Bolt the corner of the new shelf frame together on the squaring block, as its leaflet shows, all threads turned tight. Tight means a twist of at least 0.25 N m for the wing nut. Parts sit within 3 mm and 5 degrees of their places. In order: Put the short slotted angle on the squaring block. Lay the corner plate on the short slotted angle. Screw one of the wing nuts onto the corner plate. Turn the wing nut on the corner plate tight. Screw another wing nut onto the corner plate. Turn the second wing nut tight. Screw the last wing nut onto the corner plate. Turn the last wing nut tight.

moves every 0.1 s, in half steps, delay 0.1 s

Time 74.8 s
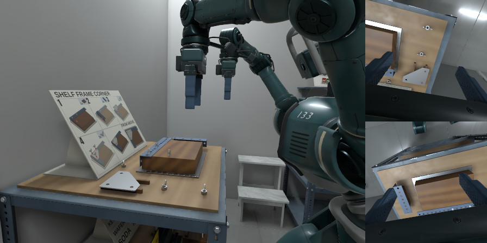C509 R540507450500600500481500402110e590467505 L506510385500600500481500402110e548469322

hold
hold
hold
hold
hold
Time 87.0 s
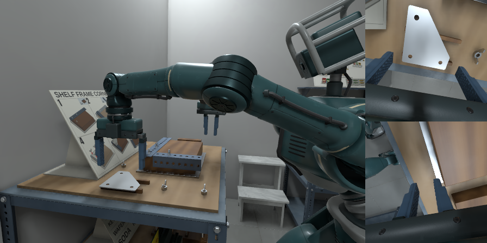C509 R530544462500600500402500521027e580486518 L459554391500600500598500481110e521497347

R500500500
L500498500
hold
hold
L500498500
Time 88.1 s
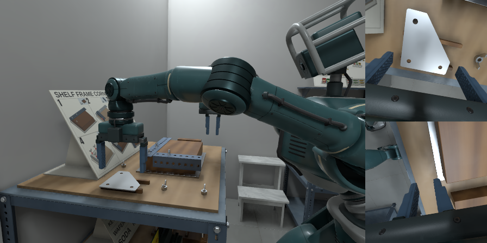C509 R530544462500600501402500519027e580486518 L459558390500600500598500481110e520499346

L499540496
L500530500
L502522499
L500514500
hold
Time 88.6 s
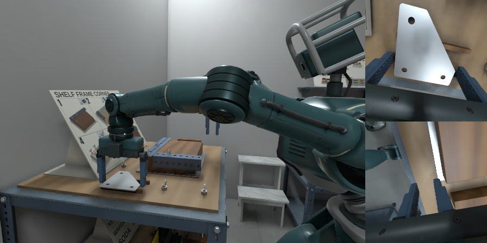C509 R530544462500600501402500519027e580486518 L459566390500600500598500481110e519502345

L500500500
L500498500500500500482
hold
hold
hold
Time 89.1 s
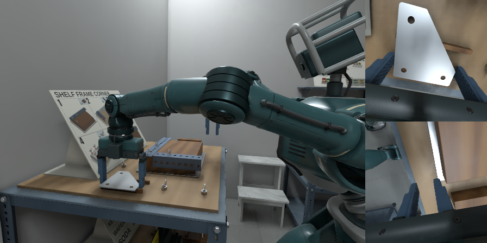C509 R530544462500600501402500519027e580486518 L459566390500600500598500481104e519502345

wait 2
L500466500
L502432499
L501412502
L503418503
L508430512
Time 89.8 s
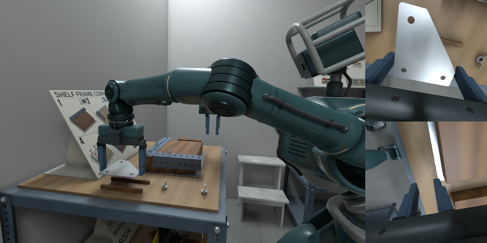C509 R530544462500600501402500519027e580486518 L460552390500600500598500481103e521496346

L518440524
L535462546e515470521
L548480561
L558494574
R500500500 L561498578
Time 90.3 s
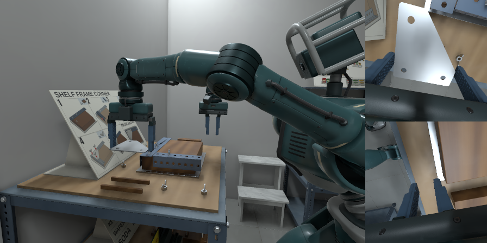C509 R530544462501600501402500519027e580486518 L466542399500600500598500481103e524490350

L562500580
L562498580500500500500
L560498582
L560498580
L562500580e517488549
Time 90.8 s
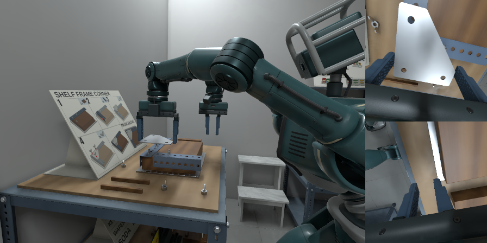C509 R530544462500600501402500519027e580486518 L484542422500600500598500481103e527486361

L558500574e519488549
L537500547
hold
hold
hold
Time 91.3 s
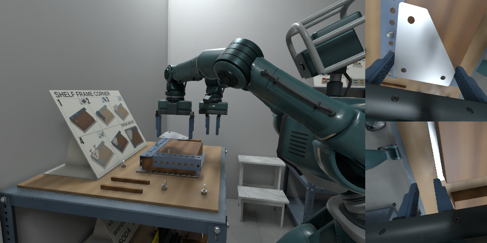C509 R530544462500600501402500519027e580486518 L494542434500600500598500481103e530485368

hold
hold
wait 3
L482506489
L465514479
L456518473
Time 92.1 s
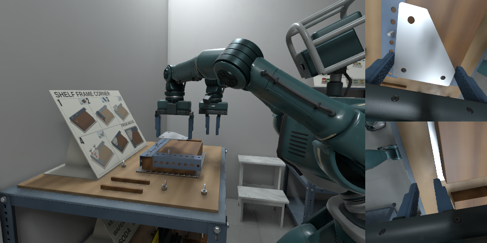C509 R530544462500600501402500519027e580486518 L492542433500600500598500481103e529485368

L460518477
L467516481
L474516485
L485516492
L495516497
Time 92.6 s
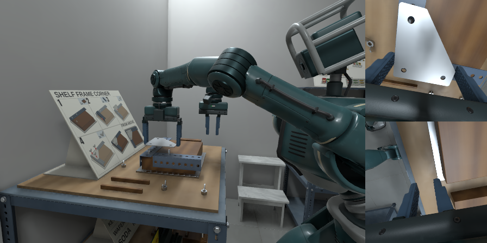C509 R530544462500600501402500519027e580486518 L482547427500600500598500481103e526491366

L500510500
hold
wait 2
L500502500
L500506500
L500510500
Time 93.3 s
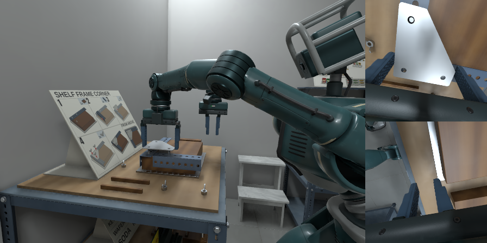C509 R530544462500600501402500519027e580486518 L482549427500600500598500481103e526491366

L500510500
L500510500
L500508500
L500508500
L500508500
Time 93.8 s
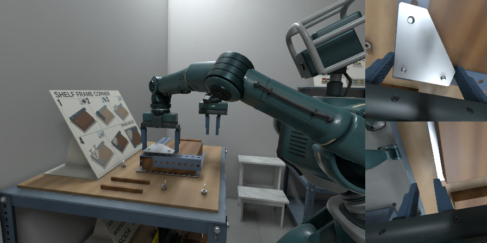C509 R530544462500600501402500519027e580486518 L482552427500600500598500481103e525492365

hold
hold
hold
L500500500500500500510
hold
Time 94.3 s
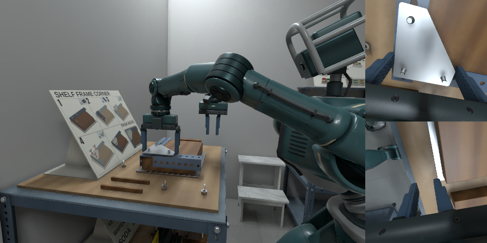C509 R530544462500600501402500519027e580486518 L482553427500600500598500481106e525493365

hold
hold
L496484501502498501500
L489456499505492503500
L472444496511480507460
L450458492520464511460
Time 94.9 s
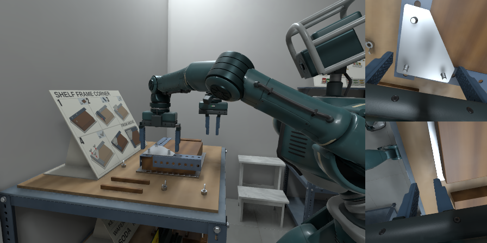C509 R530544462500600501402500519027e580486518 L480548427498600502599502485110e526490364

L430480490529450512460
L417494489533442513460e492504467
L416510492534442509460e491512476
L427526499530446503460e486524489
L439546506522452497460
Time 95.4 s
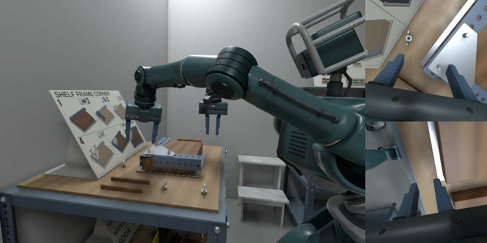C509 R530544462500600501402500519027e580486518 L463544425484596522596509528070e524491359

L449560511515456493466
L464554511508468493500
L483530505503484497500
L496506501
hold
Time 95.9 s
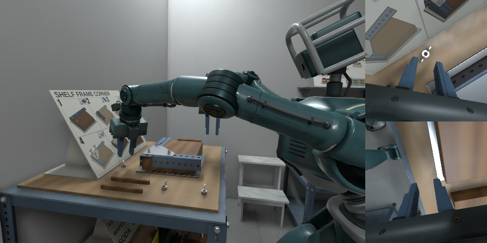C509 R530544462500600501402500519027e580486518 L452556427480594528581500558027e521501363

hold
hold
L494528508500500500496
L488554516
L489560518
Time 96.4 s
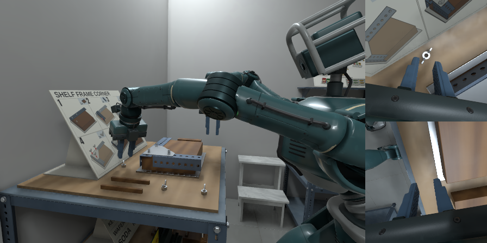C509 R530544462500600501402500519027e580486518 L451561428480594528581500558023e520505365

L491542511
L495522506
hold
hold
L500500500500500500485
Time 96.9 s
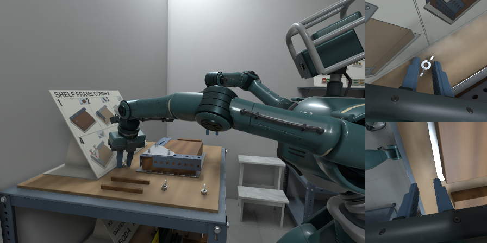C509 R530544462500600501402500519027e580486518 L449567430480594528581500558023e519509368

hold
hold
hold
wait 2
L507458489
L515416479
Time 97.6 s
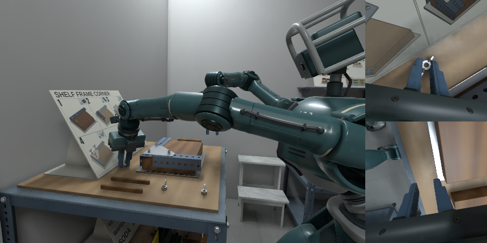C509 R530544462500600501402500519027e580486518 L449567430480594528581500558014e519509368

L519394473500498500500
L521408479499494498500
L521434485496484495500
L520458490496474495500
L522482497496466495500
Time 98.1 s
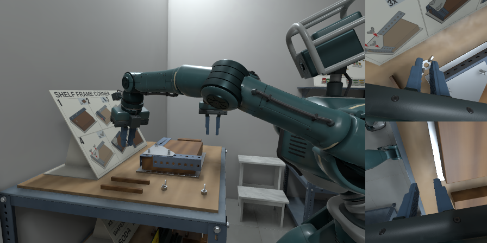C509 R530544462500600501402500519027e580486518 L454545425479594526578500563014e522496361

L523494499496460495500
L523502501496456493500
L521500502494456495500
L521500502495456497500e510486512
L523500501496456499500e506492505
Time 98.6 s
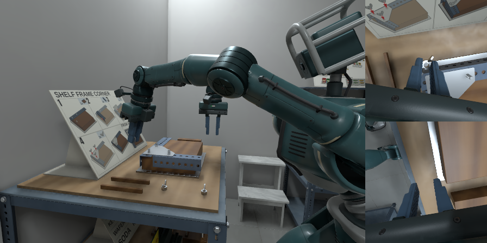C509 R530544462500600501402500519027e580486518 L460543425476596513548500588014e526489364

L523500501498456499500
L521500502498456501500
L521500502499456502500e510490512
L523500501497454503500e507494510
L521500502497456503500e513490517
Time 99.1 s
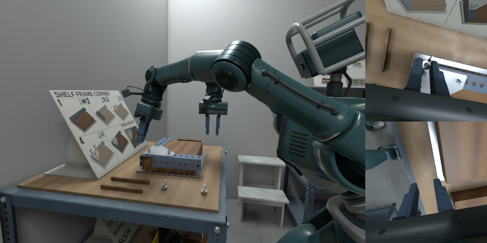C509 R530544462500600501402500519027e580486518 L466543425473596502513501599014e528486366

L521498502497456505500e514488519
L523500501498456507500e508494512
L523500499500456508500e507494508
L519504501502456508500
L517506501502460508500
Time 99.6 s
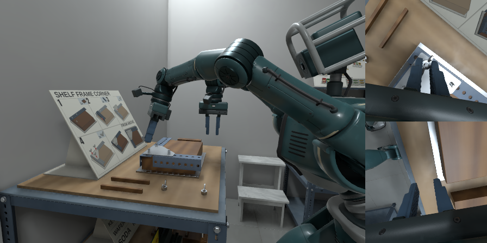C509 R530544462501600501402500519027e580486518 L472543425470595488469502595014e531484370

L511504501501474504500
hold
hold
hold
hold
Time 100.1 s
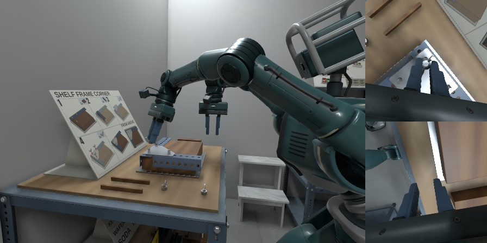C509 R530544462500600501402500519027e580486518 L474544425470594484455500589014e532484372

L498504499
L495508497501502502500
L495510497
L496508499
L496508499
L496508499500502500500
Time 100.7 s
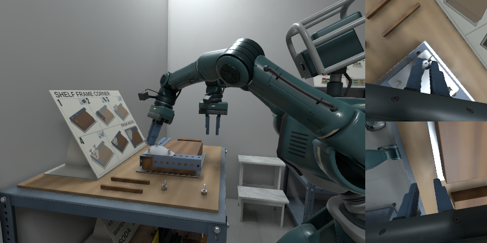C509 R530544462500600501402500519027e580486518 L473546425469594485455500590014e531484371

L498510499
L499510498e492508494
L500510500e489512493
L500510500e489512493
L500510500
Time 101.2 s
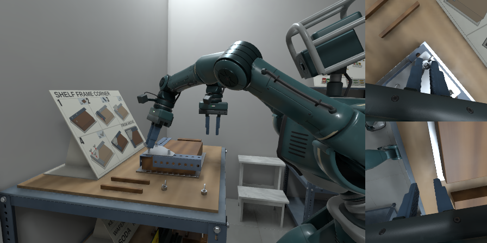C509 R530544462500600501402500519027e580486518 L472548425469594485456500590014e529487370

L500512500
L500512500
L500510500
hold
hold
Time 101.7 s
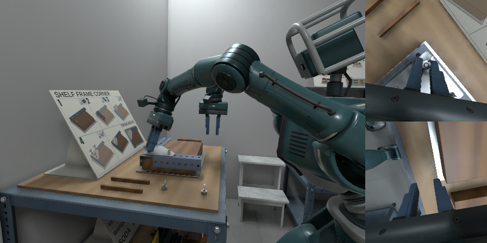C509 R530544462500600501402500519027e580486518 L472550425469594485456500590014e529487369

L498504501501530496500
L498504501502562493500
L498504501503576495500
L500504500502578499500
L500504500501578502500
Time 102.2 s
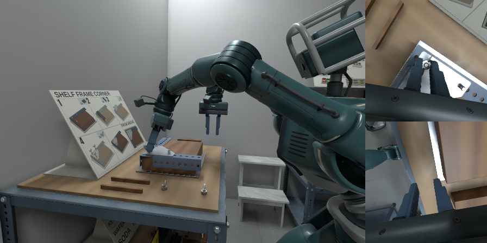C509 R531544462500600501402500519027e580486518 L472550425468595499496499600014e526487358

L500502500499574504526
L500502500499548504500
hold
hold
hold
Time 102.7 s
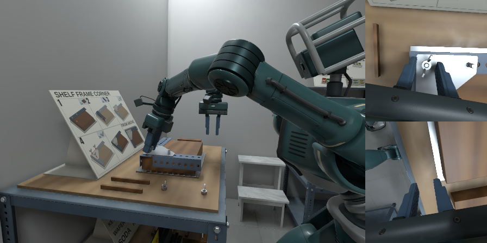C509 R530544462500600501402500519027e580486518 L472551425468594513537500593037e525489351

hold
L499500498499504498500
L497496497490518488500
L494492494483534478500
L492490494481544472500
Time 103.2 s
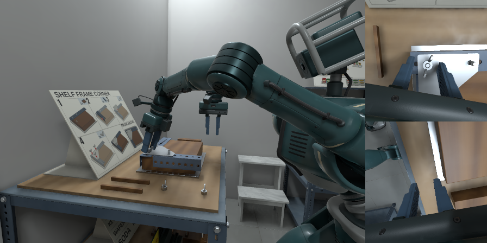C509 R530544462500600501402500519027e580486518 L472550424474596511545502589040e524490352

L495490489483542472500
L507494483490520480500
L518498478498498492500
L515500466500486500500
L505500461500482500500
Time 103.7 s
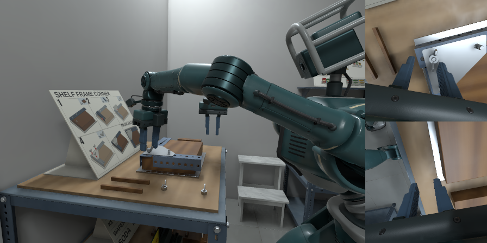C509 R530544462500600501402500519027e580486518 L474548419491599506560500580040e522494354

L486502467502482499500
L466502477502482499500
L454502501500482500500
L456502526499484498500
L470500540500484500500
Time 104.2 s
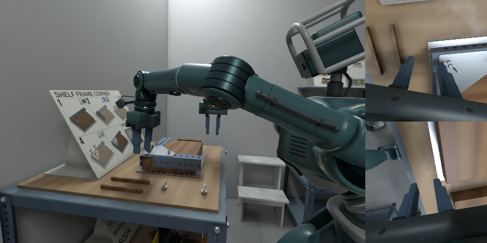C509 R530544462500600501402500519027e580486518 L466549416492600505547499588040e521497358

L487502541502482501500
L515500535502482501500
L535500527502484499500
L550500508502484499500e507468467
L556500483502482499500e508462443
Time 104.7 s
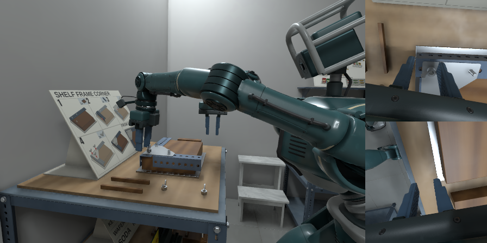C509 R530544462501600501402500519027e580486518 L469549423491599505534498594039e522498364

L548502465501484498500e508468437
L528502460501484498500
L499502463501484498500
L477500467502482499500
L458500486502482499500
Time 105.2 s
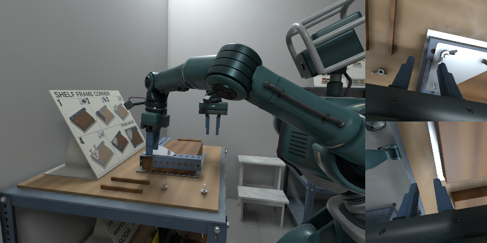C509 R531544462500600501402500519027e580486518 L476549415491599506520496598040e524491351

L448500507502482499500
L456502526502484499500
L472502533502484499500
L501502537500484500500
L524500537500482500500
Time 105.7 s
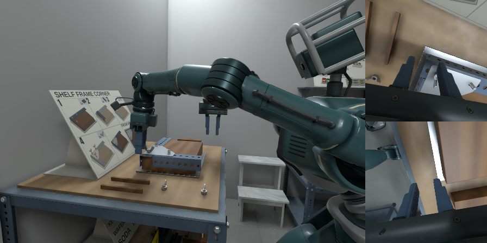C509 R530544462500600501402500519027e580486518 L466549419492600506504495600039e522496359

L547500523502482499500
L558500505502484499500
L558500485502484499500
L542500473502484499500
L514502462502484499500
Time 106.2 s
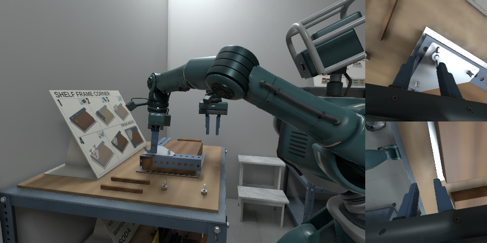C509 R530544462500600501402500519027e580486518 L478550421491599505489494599040e524491356

L488502462501484498500
L465500473501482498500
L449502490501482498500
L450502507502484499500
L462502518502484499500
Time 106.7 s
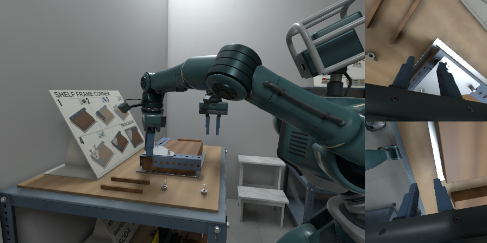C509 R531544462500600501402500519027e580486518 L472550415492599506474492596040e524491352

L488500535500482500500
L509500543501482502500
L534500538502484501500
L553500524502484499500e516468491
L558500505502484499500
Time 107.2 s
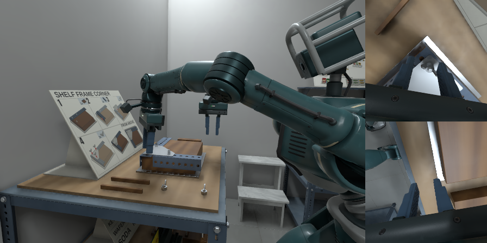C509 R530544462501600501402500519027e580486518 L473550422491599505459491591040e524493360

L550500491502484499500
L525500473501484498500
L505502461501484498500
L478500461501482498500
L456500472501482498500
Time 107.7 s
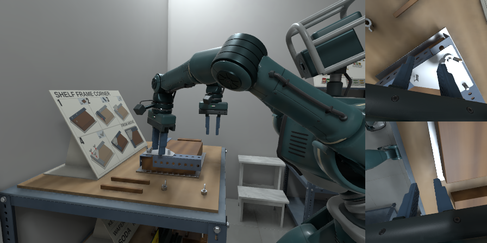C509 R530544462500600501402500519027e580486518 L481550418491599506446490584040e526486353

L448500488500482500500
L455502503500484500500
L477502526502484499500
L492502542502482499500
L510500539501482502500
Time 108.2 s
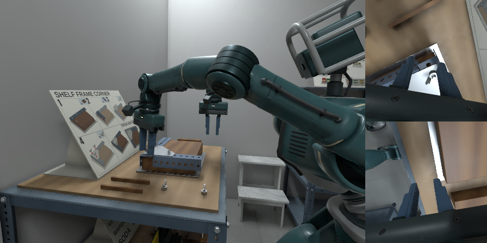C509 R530544462500600501402500519027e580486518 L471550420492600506432490573040e524491359

L520502525500484500500
L510506518495492491500
L497512518490498482467
L494512514
L499506504498500494500
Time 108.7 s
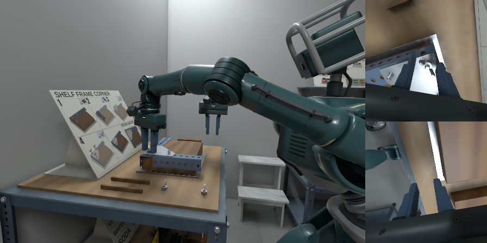C509 R530544462500600501402500519027e580486518 L472552424499600500427499568032e524494367

L500500500
hold
hold
hold
hold
L500500500500540500500
